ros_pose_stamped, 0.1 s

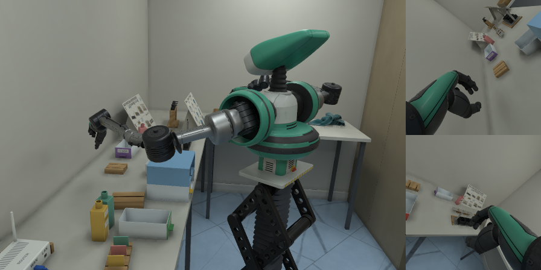R 435 -336 365, 34 3 -94, 94 9 34, 26, tips 15 27 124, 23 67 125, 7 67 125, -10 40 66, -22 39 59. L 643 387 253, 41 4 -91, -69 67 -28, 26, tips 15 -26 124, 24 -67 125, 6 -67 125, -10 -40 66, -21 -39 59. Base. Camera -567 1136 719, 61 -74 -29, -76 -64 4
right_pose: {position: {x: 0.4353, y: -0.3355, z: 0.3651}, orientation: {x: 0.663, y: 0.728, z: 0.127, w: 0.119}}
right_gripper: {position: 0.0259}
right_thumb: {thumb_x: 0.0153, thumb_y: 0.0265, thumb_z: 0.1241}
right_index: {index_x: 0.0234, index_y: 0.0673, index_z: 0.1255}
right_middle: {middle_x: 0.0065, middle_y: 0.0675, middle_z: 0.1251}
right_ring: {ring_x: -0.0097, ring_y: 0.0402, ring_z: 0.0661}
right_little: {little_x: -0.0216, little_y: 0.0387, little_z: 0.0590}
left_pose: {position: {x: 0.6425, y: 0.3868, z: 0.2528}, orientation: {x: -0.401, y: 0.892, z: -0.067, w: 0.199}}
left_gripper: {position: 0.0259}
left_thumb: {thumb_x: 0.0149, thumb_y: -0.0264, thumb_z: 0.1244}
left_index: {index_x: 0.0241, index_y: -0.0674, index_z: 0.1254}
left_middle: {middle_x: 0.0062, middle_y: -0.0673, middle_z: 0.1254}
left_ring: {ring_x: -0.0096, ring_y: -0.0398, ring_z: 0.0659}
left_little: {little_x: -0.0214, little_y: -0.0390, little_z: 0.0595}
base: {forward: 0.0000, left: 0.0000, turn_left: 0.000}

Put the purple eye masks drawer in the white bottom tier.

right_pose: {position: {x: 0.4348, y: -0.3357, z: 0.3652}, orientation: {x: 0.663, y: 0.728, z: 0.127, w: 0.119}}
right_thumb: {thumb_x: 0.0155, thumb_y: 0.0265, thumb_z: 0.1241}
right_index: {index_x: 0.0233, index_y: 0.0674, index_z: 0.1255}
right_middle: {middle_x: 0.0065, middle_y: 0.0676, middle_z: 0.1251}
right_ring: {ring_x: -0.0097, ring_y: 0.0402, ring_z: 0.0656}
right_little: {little_x: -0.0214, little_y: 0.0388, little_z: 0.0591}
left_pose: {position: {x: 0.6422, y: 0.3866, z: 0.2530}, orientation: {x: -0.401, y: 0.891, z: -0.067, w: 0.199}}
left_thumb: {thumb_x: 0.0147, thumb_y: -0.0261, thumb_z: 0.1244}
left_index: {index_x: 0.0237, index_y: -0.0677, index_z: 0.1259}
left_middle: {middle_x: 0.0057, middle_y: -0.0672, middle_z: 0.1259}
left_ring: {ring_x: -0.0097, ring_y: -0.0398, ring_z: 0.0658}
left_little: {little_x: -0.0216, little_y: -0.0394, little_z: 0.0588}
base: {forward: 0.0388, left: -0.0237, turn_left: -0.043}
